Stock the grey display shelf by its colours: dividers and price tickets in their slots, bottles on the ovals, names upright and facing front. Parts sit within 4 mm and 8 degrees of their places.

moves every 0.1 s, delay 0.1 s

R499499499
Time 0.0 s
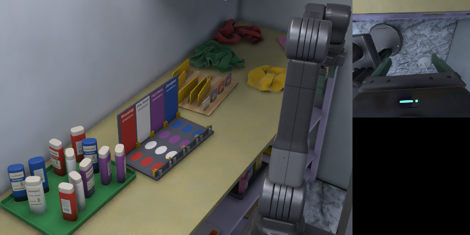C536 R618736614500600500551500586110e576654535

R493496502502500503500
R484491507505499508500
R477486511508499513500
R472483513509499516500
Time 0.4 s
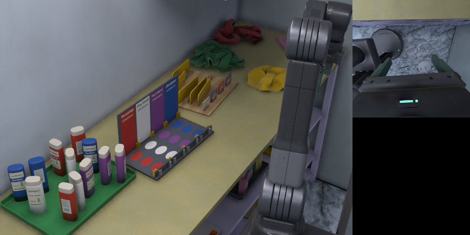C536 R612732617489599507550500586110e576654533

R470481513510499517500
R470480514510498517500
R470480514510498517500
R470481514509499517500
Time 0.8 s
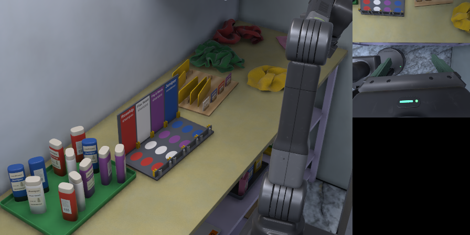C536 R599724624464591520548500588110e576653531

R470480513509499517500
R470479513510498518500
R470479513510498518500
R471479513509499518500
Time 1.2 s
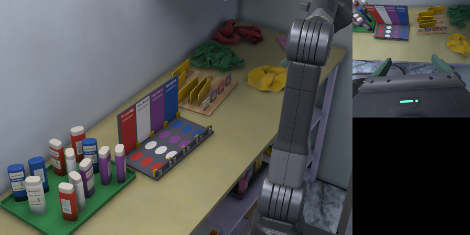C536 R586715630441575531546500589110e576653531

R471479513509499517500
R472479512509499517500
R474480511508499516500
R479484509507499513500
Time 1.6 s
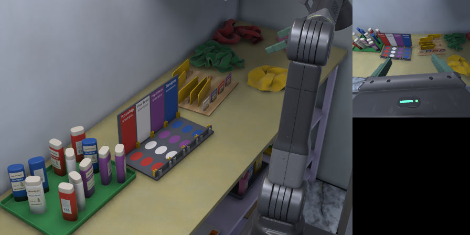C536 R576707635426556538545500589110e577653531

R486490505504499509500
R494495501
hold
hold
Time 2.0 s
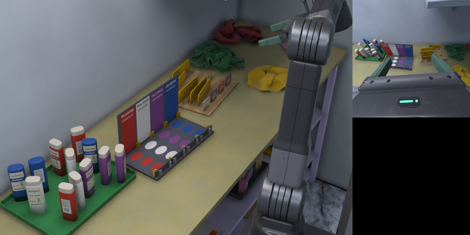C536 R571703637420546539544500590110e577654532

hold
hold
R499500499
R498500498
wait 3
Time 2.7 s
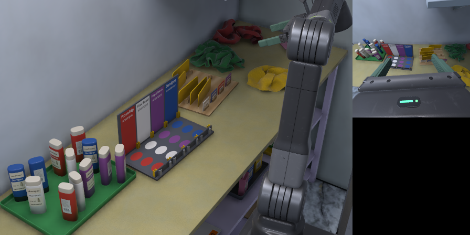C536 R571703637420546539544500590110e577654532

B500499500
B499493498
B499481496
B498468493
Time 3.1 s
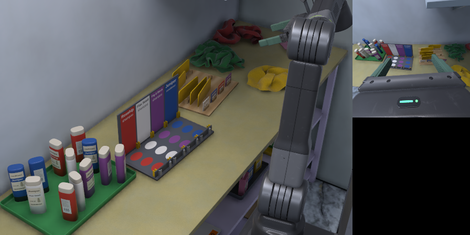C536 R573703639420546540545500589110e579654535

B497457490
B495448488
B495442487
B495439486
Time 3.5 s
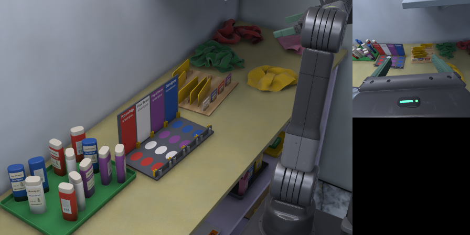C536 R591703658422546542548500588110e593654553

B495438485
B495440486
B495445487
B496452489
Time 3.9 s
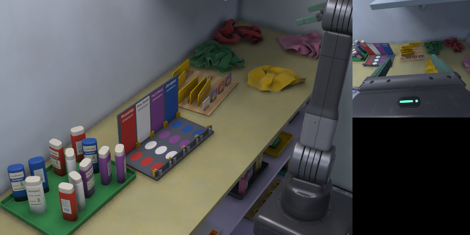C536 R613704680424546546551501586110e611654574

B497460491
B498471494
B499484496
B500493499
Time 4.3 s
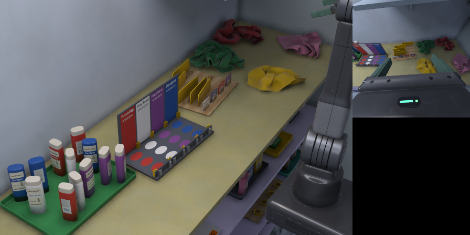C536 R625704690424546547553501585110e620654584

B500489501
B500476502
R503502504500500500500 B501461503
B501450505
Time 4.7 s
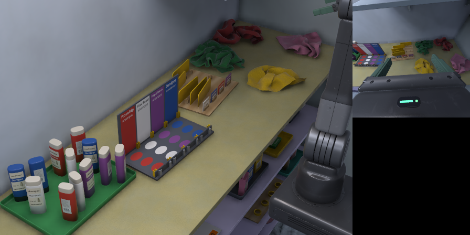C536 R629703697424546547553500585110e625654592

B502443506
B502441505
B501442505
B501448505
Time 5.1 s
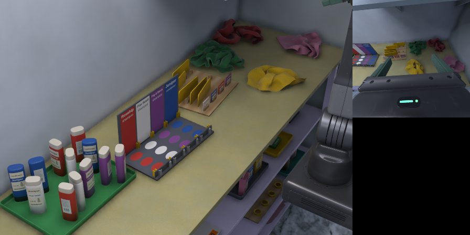C536 R642704719424546546551500586110e640654613

B501457504
B501469503
B500482502
hold
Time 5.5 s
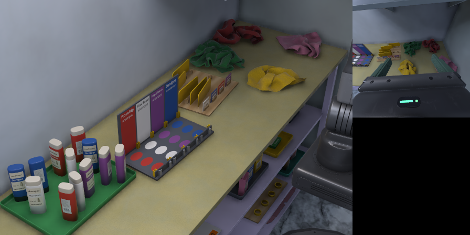C536 R649704731423546545550500586110e647654625

hold
hold
hold
hold
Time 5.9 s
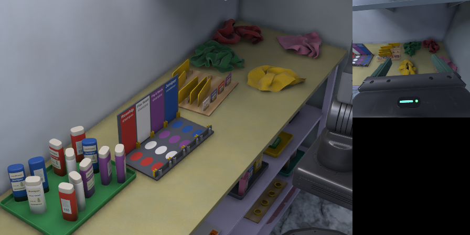C536 R649703730423546545550500586110e647654625

hold
hold
R490505498500501499460
R480513497499503498460
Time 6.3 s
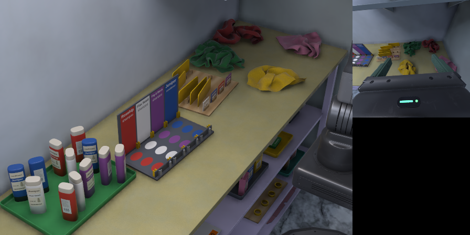C536 R647705730424546545551500586110e647653624

R469520495497508496460
R461526495495513494500
R457529493494516492460
R457530493494516492460
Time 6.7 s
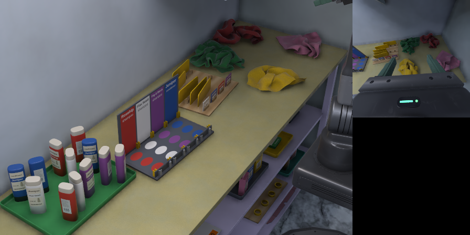C536 R632716729436555554565501576066e640652613

R457530491493516492460
R458529491492517493473
R460526491493516494500
R462525491494515495500
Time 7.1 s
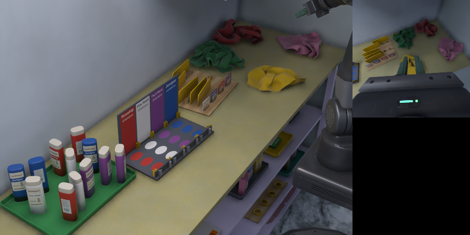C536 R613729725457567560582500558018e639652604

R462524492493514496500
R462522493493514496500
R461522493493514496500
R459523492493515497500
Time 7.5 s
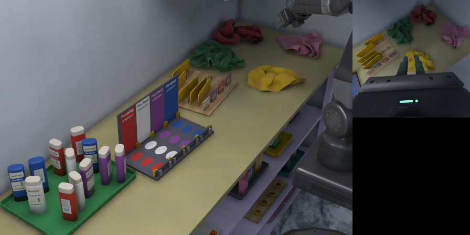C536 R596739721475576560592499540018e638652609

R457524492492516498500
R456525492491516498500
R455525492491516499500
R454524492491516499500
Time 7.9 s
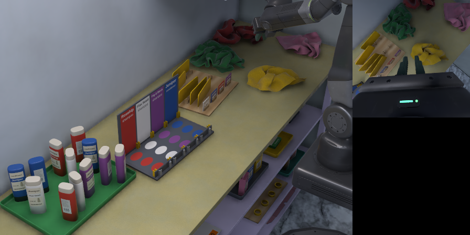C536 R577750718491584553599500516018e625654621

R453524491490516500500
R453524491490516500500
R453524491490516501500
R453525491490516502500
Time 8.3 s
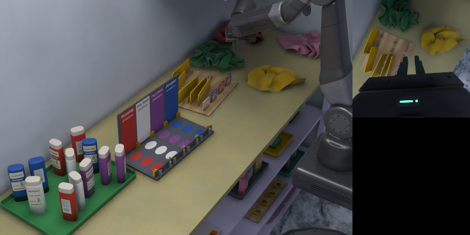C536 R556761714504591541600500492018e606660632

R453525491490516502500
R454526491491516502500
R455527491491516503500
R458527491491515504500
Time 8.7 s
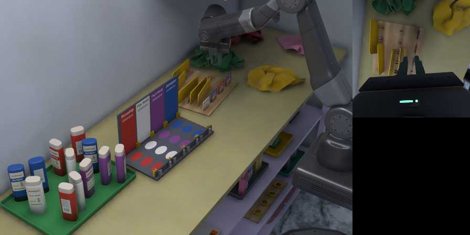C536 R535773710510596526594499467018e587671640

R464526493492513504500
R476521495495510503500
R488515497497506502500
R496507498
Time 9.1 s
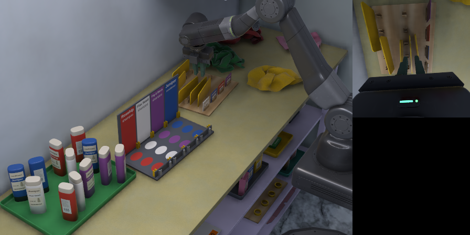C536 R523783708509598516588499453018e577679644

hold
R501499500500500501500
hold
R501503500
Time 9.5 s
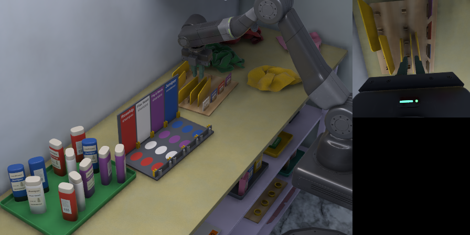C536 R523783708508598515588500452018e577680645

R502513500
R502524500
R502528500
R501526499
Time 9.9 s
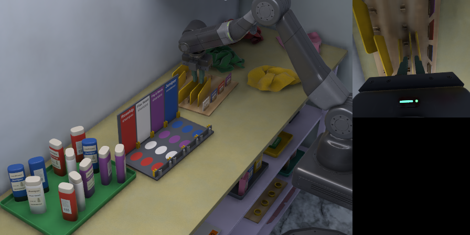C536 R523792708508599515588500452018e574683647

R501516499
R501506500
R501501500
hold
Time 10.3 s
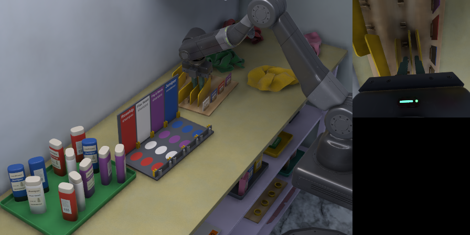C536 R523797708508599515588500452018e572685648

R500499499500500500482
hold
hold
hold
hold
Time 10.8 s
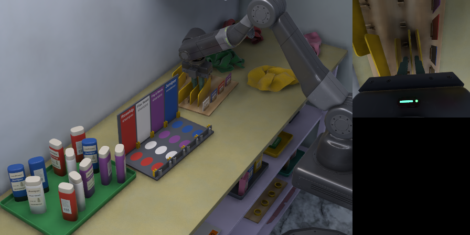C536 R523797708508599515588500452003e572685648

hold
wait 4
R502499500
R503499500
hold
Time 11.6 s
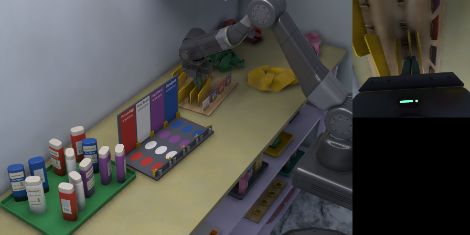C536 R524797708508599515588500452002e572685648

R501499499
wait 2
R501491500
R501480499
R500468494500495500500
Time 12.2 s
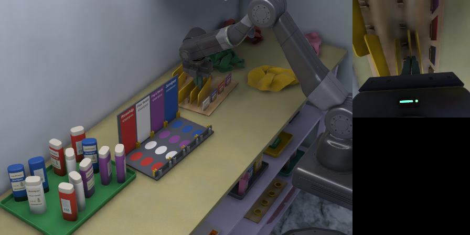C536 R524796708508598515588500452002e573684647

R499459486500488500500
R498459473500483500500
R497467460500482500500
R495477451500482500500
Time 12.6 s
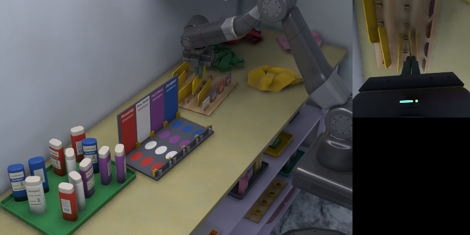C536 R523778700505598517595500470002e582673637

R494485447500481500500
R492490446499481500500
R490492447499481500500
R488495447499481500500
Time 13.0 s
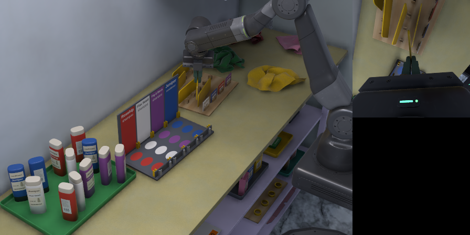C536 R519772676500598517600500499002e587666624

R486497447500482500500
R484498447500482500500
R483500447499481500500
R482501448499481500500
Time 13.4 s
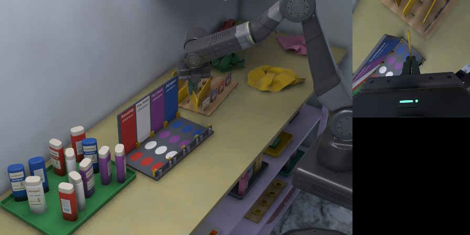C536 R513771653496598517596500527002e588665614

R480502449499481500500
R476503451500481500500
R473505453500482501500
R467507458499482501500
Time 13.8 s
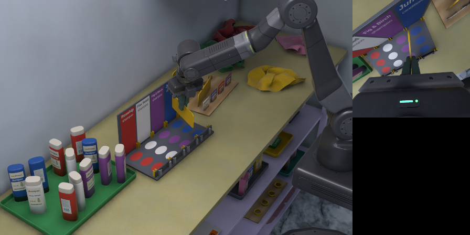C536 R502773631491598515584499554002e584667605

R462510464499481500500
R461515471500482500500
R465522477500484501500
R476523486499489501500
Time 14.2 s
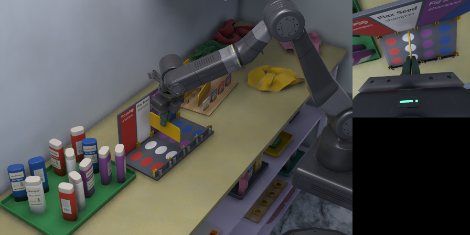C536 R486779615488599512567499575002e571676600

R489520494
R498512499
hold
hold
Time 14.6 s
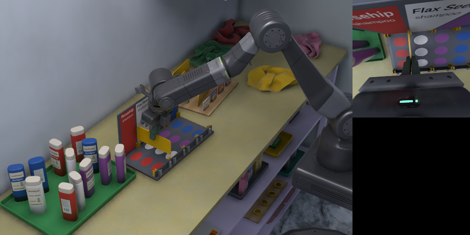C536 R481787613487599510561500579002e567679599

hold
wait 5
R500501501
R499503502
R500506501
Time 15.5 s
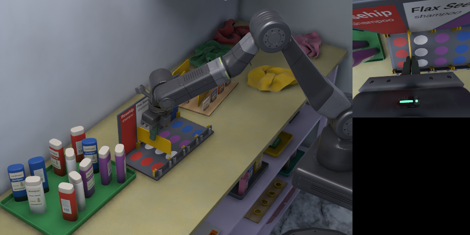C536 R480787613487599510562500579002e566680599

R501507500
R502510500
R501512501
R501513501
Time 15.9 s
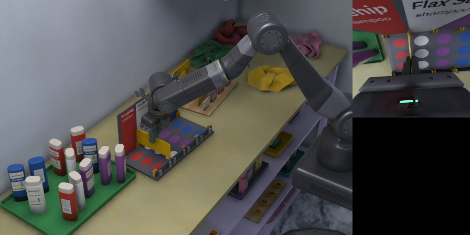C536 R480790613487599510562500579002e565681599

R501512500
R502508500
R502504500
hold
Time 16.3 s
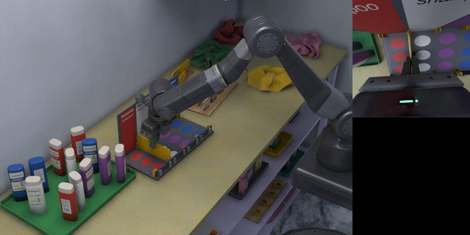C536 R480796613487599510561500579002e563684599

hold
R501499500500500500512
hold
hold
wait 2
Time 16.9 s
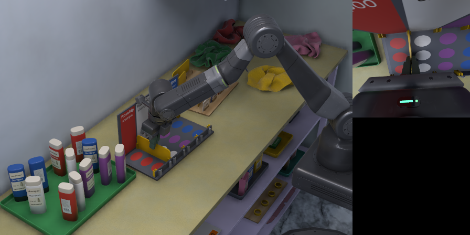C536 R480796613486599510561500579011e562684599

hold
R501497501
R501488501
R502477501500501500503
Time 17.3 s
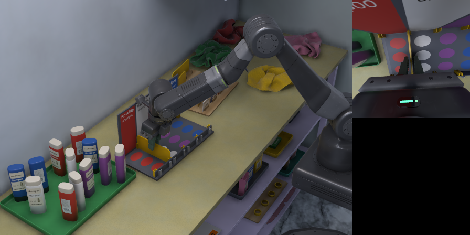C536 R480795613487599510561500579014e563683599

R506465507500507500500
R511457515500514500500
R518461526500518500500
R524470536500519500500
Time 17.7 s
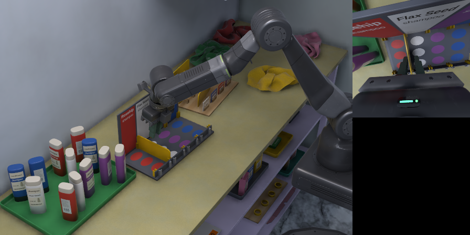C536 R482782616488599512570500572017e569677601

R528479542500519500500
R529485544500519500500
R530489545500519500500
R530491545501519499500
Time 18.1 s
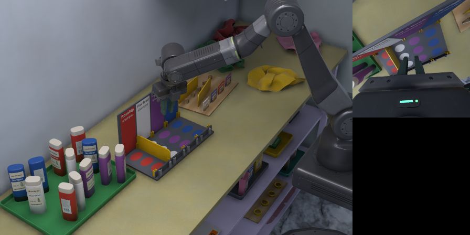C536 R495771636492599515589501546017e580669610

R530493546501519499500
R529494546500519500500
R527495547500519500500
R525497548501518500500
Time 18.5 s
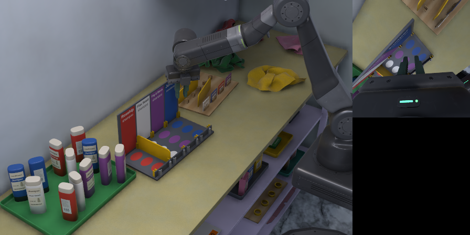C536 R507769657497599516598500518017e585667618

R519501550501518500500
R513504552500519500500
R507506553500519500500
R503508552501519500500
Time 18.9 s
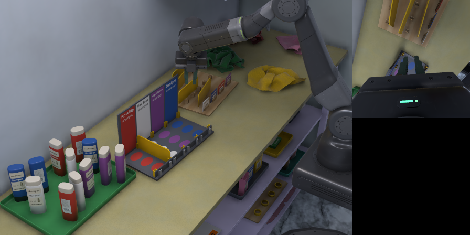C536 R514770679502599516599500489017e582670629

R500510551501519500500
R499513550501519500500
R499521543500518500500
R499528534500516500500
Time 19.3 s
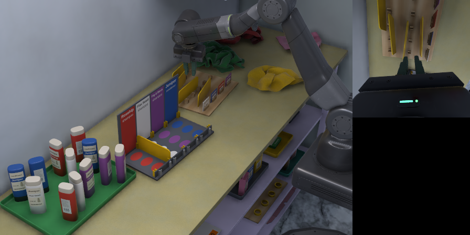C536 R514776702507599516592500461017e574680642

R499526520501513500500
R500520508501508500500
R500510501501504500500
hold
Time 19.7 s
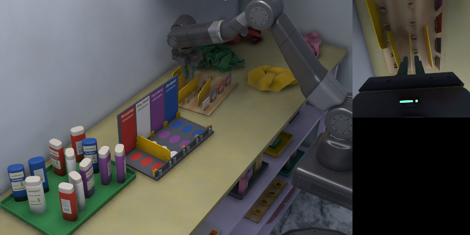C536 R514786709510598514584499446017e570687647

hold
R501499499
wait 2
R501499499
hold
R500499499
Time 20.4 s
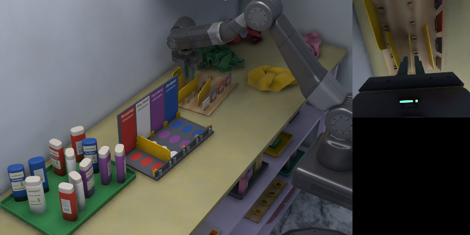C536 R513786709510598515584500445017e570687647

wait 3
R501509499
R501518499
R501522500
R501521500
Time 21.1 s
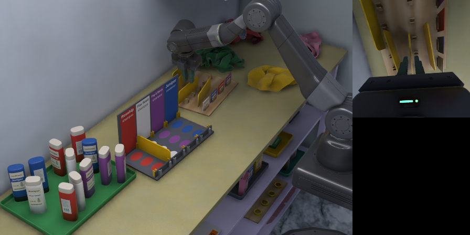C536 R513792709510598515584500445017e568689648

R501514500500500501500
R501506499
hold
hold
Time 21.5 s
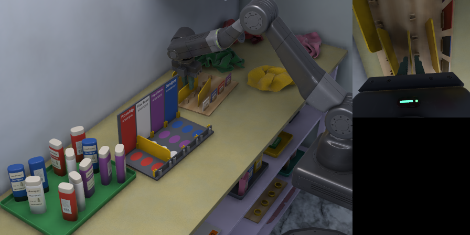C536 R513797709509598515584500445017e567691648

R500499500500500500483
hold
hold
hold
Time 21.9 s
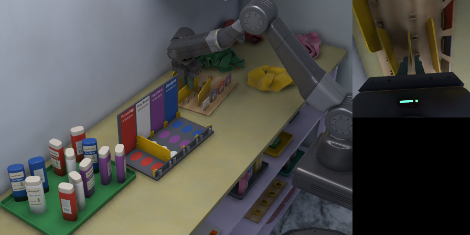C536 R513797709510598515584500445003e567691648

hold
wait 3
R501489499
R501476499500498500500
R502464494500492500500
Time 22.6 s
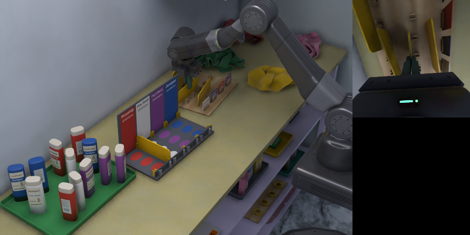C536 R513794709510598515584500446002e568689647

R504458487500486500500
R507461475500482500500
R509469464500481500500
R510477457500481500500
